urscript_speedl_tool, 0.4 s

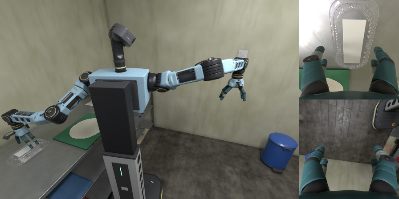R 513 442 844, 0 100 0, -98 0 20, 112, tips 19 -66 131, 19 66 131, -19 66 131, -19 -66 131. L -867 670 752, 1 100 1, -93 0 36, 112, tips 19 66 131, 19 -66 131, -19 -66 131, -19 66 131. Base. Camera 1576, -2 45 89, 100 5 0

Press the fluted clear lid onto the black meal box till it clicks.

speedl(in_tool([0.000, 0.000, 0.000, 0.00, 0.00, 0.00]), a=5) # right
rq_move(0) # right
set_thumb([0.000, 0.000, 0.000]) # right
set_index([0.000, 0.000, 0.000]) # right
set_middle([0.000, 0.000, 0.000]) # right
set_ring([0.000, 0.000, 0.000]) # right
speedl(in_tool([0.012, 0.010, 0.007, 0.02, 0.01, 0.02]), a=5) # left
rq_move(0) # left
set_thumb([0.000, 0.000, 0.000]) # left
set_index([0.000, 0.000, 0.000]) # left
set_middle([0.000, 0.000, 0.000]) # left
set_ring([0.000, 0.000, 0.000]) # left
set_base([0.000, 0.000, 0.000])
